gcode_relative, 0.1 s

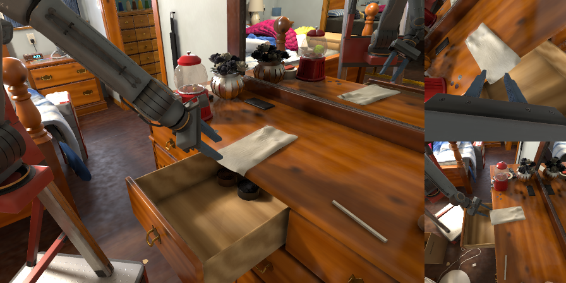R 673 172 896, 44 50 -75, 13 -86 -49, 52. Camera 785 -546 1328, -15 86 -49, 99 15 -4

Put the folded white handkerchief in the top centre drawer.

G91 G1 X-6.0 Y-2.5 Z-4.8 A6.5 B0.7 C-3.2 S52.4
